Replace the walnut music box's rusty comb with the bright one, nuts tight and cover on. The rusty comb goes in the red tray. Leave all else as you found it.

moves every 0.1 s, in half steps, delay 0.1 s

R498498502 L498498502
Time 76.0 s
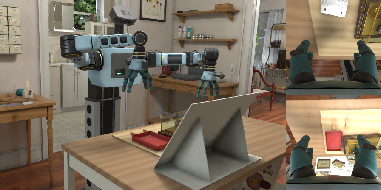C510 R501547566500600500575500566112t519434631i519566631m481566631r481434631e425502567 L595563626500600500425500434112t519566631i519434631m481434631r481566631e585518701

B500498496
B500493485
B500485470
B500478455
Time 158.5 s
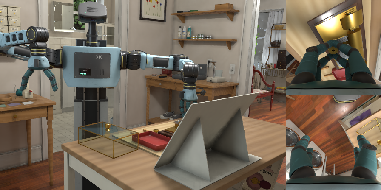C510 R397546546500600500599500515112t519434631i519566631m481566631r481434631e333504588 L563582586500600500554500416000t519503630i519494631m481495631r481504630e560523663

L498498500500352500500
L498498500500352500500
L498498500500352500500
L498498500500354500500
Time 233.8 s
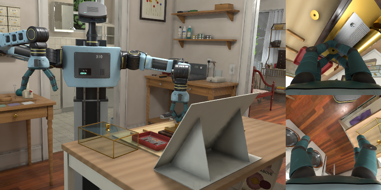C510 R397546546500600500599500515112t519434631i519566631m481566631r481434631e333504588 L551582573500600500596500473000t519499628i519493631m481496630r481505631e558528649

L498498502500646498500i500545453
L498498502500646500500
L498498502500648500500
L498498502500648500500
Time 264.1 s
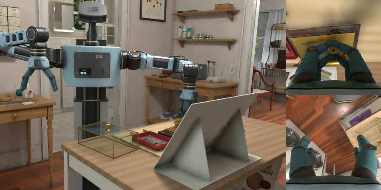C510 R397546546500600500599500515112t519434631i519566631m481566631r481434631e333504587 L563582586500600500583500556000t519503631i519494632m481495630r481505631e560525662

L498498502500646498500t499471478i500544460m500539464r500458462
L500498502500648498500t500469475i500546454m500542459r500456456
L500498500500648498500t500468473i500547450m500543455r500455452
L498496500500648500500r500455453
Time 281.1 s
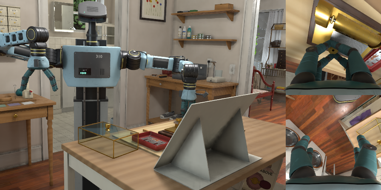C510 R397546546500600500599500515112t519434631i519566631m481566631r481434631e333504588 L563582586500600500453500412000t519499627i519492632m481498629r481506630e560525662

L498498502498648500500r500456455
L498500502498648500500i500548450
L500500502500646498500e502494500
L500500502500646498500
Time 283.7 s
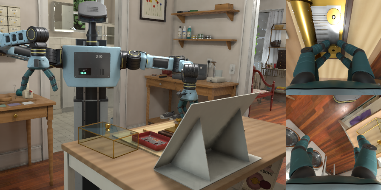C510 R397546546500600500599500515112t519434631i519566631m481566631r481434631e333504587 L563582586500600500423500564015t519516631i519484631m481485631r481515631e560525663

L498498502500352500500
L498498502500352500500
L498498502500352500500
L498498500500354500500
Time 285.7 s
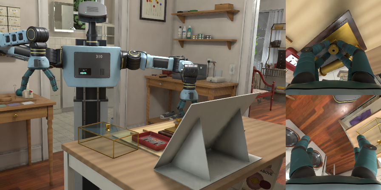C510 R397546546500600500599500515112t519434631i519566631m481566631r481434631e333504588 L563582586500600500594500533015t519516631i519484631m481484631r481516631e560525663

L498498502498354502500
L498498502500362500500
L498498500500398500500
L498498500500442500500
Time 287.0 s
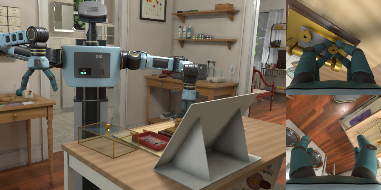C510 R397546546500600500599500515112t519434631i519566631m481566631r481434631e333504588 L563582586500600500527500596007t519512631i519488631m481489631r481511631e560526663

Lt500495500i500505500m500505500r500495500
Lt500495500i500505500m500505500r500495500
Lt500496498i500507497m500507497r500493497
Lt500484491i500525485m500525485r500475485
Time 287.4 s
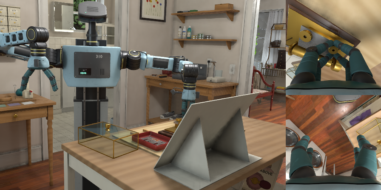C510 R397546546500600500599500515112t519434631i519566631m481566631r481434631e333504588 L563582586500600500527500596000t519506631i519493632m481493632r481507632e560526663

L498500502500502500500t500474483i500538470m500538470r500462470
L498498502500510500500t500478487i500534476m500534476r500466476
L498498502500520500500t500477485i500535472m500535472r500465472
L498498502500546500500r500464471
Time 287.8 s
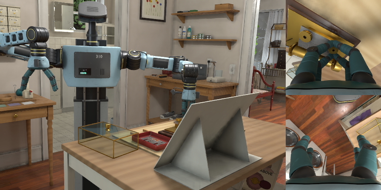C510 R397546546500600500599500515112t519434631i519566631m481566631r481434631e333504588 L563582586500600500530500595000t519503629i519496630m481497630r481504630e560526663

L498500502500582500500i500536471
L498498502500614500500
L498500502500632498500t499475483i500538467m500536469r500462467e502494500
L498500502500640498500t499473480i500542461m500539463r500459461
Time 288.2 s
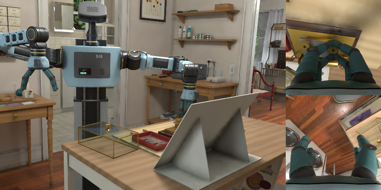C510 R397546546500600500599500515112t519434631i519566631m481566631r481434631e333504588 L563582586500600500575500566000t519504629i519495631m481497630r481505631e560525663

L498498502500642498500t499470477i500545455m500542458r500456456
L498498502500642500500t500471477i500544453m500541456r500456453
L498498502500642500500i500545452
L498498502500642500500r500455452
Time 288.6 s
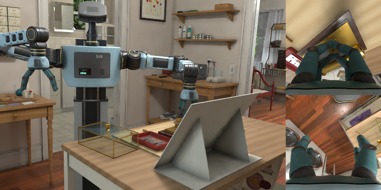C510 R397546546500600500599500515112t519434631i519566631m481566631r481434631e333504588 L563582586500600500600500504000t519500627i519495631m481499629r481505631e560525663

L498498502500644498500
L498498502500644498500i500546451
L498500502500642498500r500454451
L498500502500642500500
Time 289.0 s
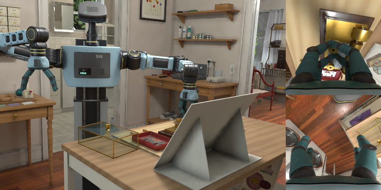C510 R397546546500600500599500515112t519434631i519566631m481566631r481434631e333504588 L563582586500600500566500425000t519500627i519494632m481499629r481506632e560525663

L498500502500642500500m500540457
L498500502500642500500i500547450r500453450
L498500502500642500500
L498498500500642498500m500540458
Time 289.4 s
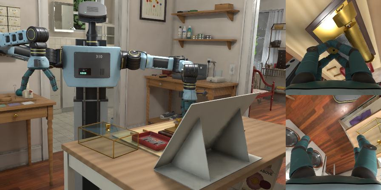C510 R397546546500600500599500515112t519434631i519566631m481566631r481434631e333504587 L563582586500600500493500400000t519500627i519494632m481500628r481507632e560525663

L498498500500644498500
L498498500500644500500
L498498500500644500500
L498498502500642500500
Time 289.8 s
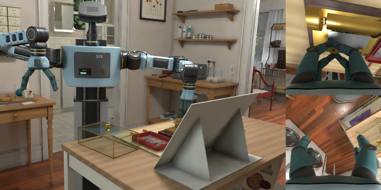C510 R397546546500600500599500515112t519434631i519566631m481566631r481434631e333504587 L563582586500600500424500435000t519500627i519494632m481499628r481507632e560525662

L498498502500642500500
L498498502500642500500
L498498502500642500500
L498498502500642500500e502494498
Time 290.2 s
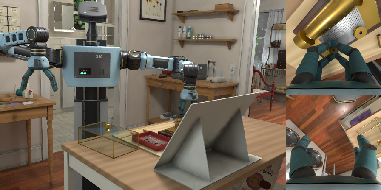C510 R397546546500600500599500515112t519434631i519566631m481566631r481434631e333504587 L563582586500600500400500508000t519500627i519494632m481499628r481507632e560526663

L498498502500642500500
L498498502500642500500
L498498502500642500500
L498498502500620500500
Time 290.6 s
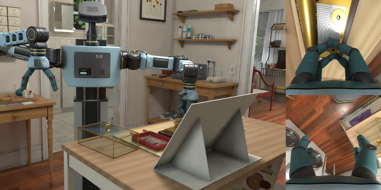C510 R397546546500600500599500515112t519434631i519566631m481566631r481434631e333504588 L563582586500600500428500569000t519500627i519494632m481500628r481507632e560525663

L498498502500578500500
Lt499475481i500546453m500539461r500453453
Lt499479486i500542463m500534471r500458463
Lt499477484i500544459m500536467r500455458
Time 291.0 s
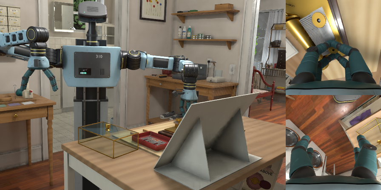C510 R397546546500600500599500515112t519434631i519566631m481566631r481434631e333504588 L563582586500600500463500593000t519500627i519493632m481500628r481507633e560525663

Lt499475481i500547453m500538462r500453452
L498500502500504500500t499473479i500548449m500539458r500451448
L498500502500522500500m500539459r500452449
L498498502500540500500
L498498502500538500500
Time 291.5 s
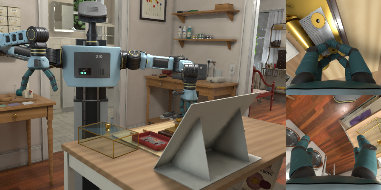C510 R397546546500600500599500515112t519434631i519566631m481566631r481434631e333504588 L563582586500600500469500595000t519499627i519493632m481501628r481508633e560525663

hold
hold
hold
hold
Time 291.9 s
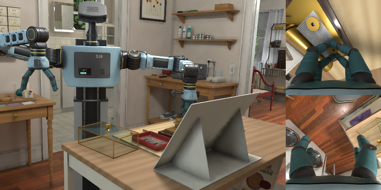C510 R397546546500600500599500515112t519434631i519566631m481566631r481434631e333504588 L563582586500600500482500598000t519499627i519493632m481501627r481508633e560525663

L498498502500486498500t499475480i500547450m500538460r500452450
L498498502500466498500t499483488i500540466m500529475r500459465
L498498502500430500500t499501499i500516489m500506495r500483488
L498500502500400500500t499514504i500494498m500486503r500505498
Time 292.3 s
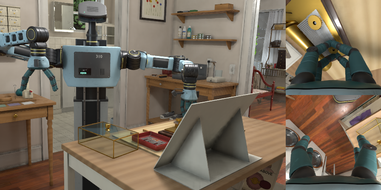C510 R397546546500600500599500515112t519434631i519566631m481566631r481434631e333504588 L563582586500600500472500596000t519500627i519493632m481501628r481508633e560525663

L498500502500378500500t499515505i500492499m500484504r500507499
L498500502500368500500t500511504
L498498502500364500500t500505501
L498498502498362500500r500502500
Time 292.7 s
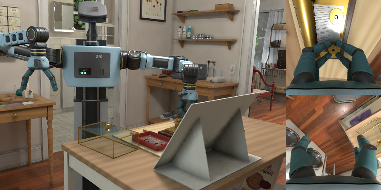C510 R397546546500600500599500515112t519434631i519566631m481566631r481434631e333504587 L563582586500600500419500559012t518515631i519486631m481486631r481514631e560525662

L498498500498362500500m500499500
L498498500500362500500
L498498502500362500500
L498498502500370500500
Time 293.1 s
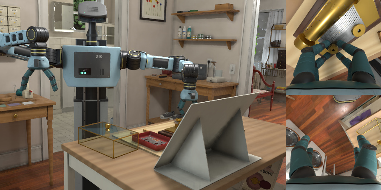C510 R397546546500600500599500515112t519434631i519566631m481566631r481434631e333504588 L563582586500600500401500486014t519516631i519485631m481485631r481515631e560525663

L498498502500404500500
hold
hold
hold
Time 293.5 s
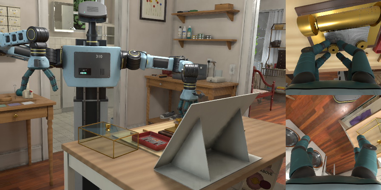C510 R397546546500600500599500515112t519434631i519566631m481566631r481434631e333504588 L563582586500600500420500440014t519516631i519485631m481485631r481515631e560525663

hold
hold
Lt500495500i500505500m500505500r500494500
hold
Lt500495500i500506500m500505500r500494500
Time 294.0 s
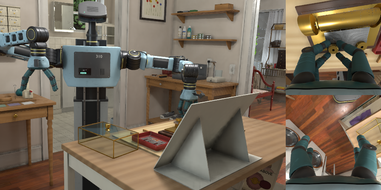C510 R397546546500600500599500515112t519434631i519566631m481566631r481434631e333504587 L563582586500600500421500439010t519513631i519487631m481487631r481513631e560525663

Lt500495500i500506500m500505500r500494500
Lt500495500i500506500m500505500r500494500
Lt500495500i500505500m500505500
Lt500493497i500511495m500511495r500489495
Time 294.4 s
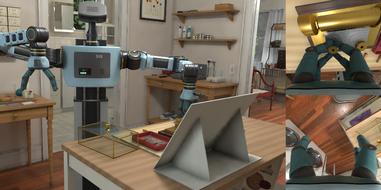C510 R397546546500600500599500515112t519434631i519566631m481566631r481434631e333504587 L563582586500600500421500439000t519507631i519493632m481492631r481507632e560525663

L500500502500502500500t500481488i500530479m500530480r500470479
L500500502500510500500t500470477i500543459m500542460r500457459
L500498502500520498500t500469474i500544453m500543455r500456453
L498498502500542498500t500473480i500541462m500540464r500459462
L498498500500572498500t500478486i500536471m500534473r500464471
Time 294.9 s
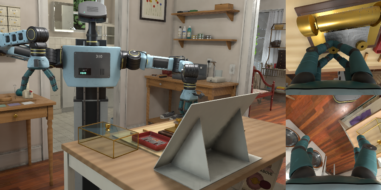C510 R397546546500600500599500515112t519434631i519566631m481566631r481434631e333504587 L563582586500600500418500443000t519503629i519495631m481496630r481505631e560525663

L498498500500598500500
L498498500500614500500
L500498502500620500500t500475483i500540465m500537468r500460465e502494500
L498498502500622500500t500473479i500543459m500540462r500458459
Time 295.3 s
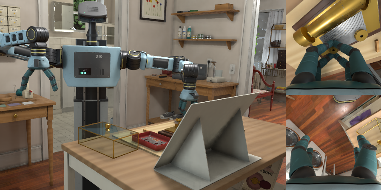C510 R397546546500600500599500515112t519434631i519566631m481566631r481434631e333504587 L563582586500600500400500493000t519504629i519495631m481497629r481503630e560525663

L500498502500622500500t500472477i500543454m500541457r500457454
L498498502500622500500t499473479m500541458
L498500502500620500500
L498500502500620500500
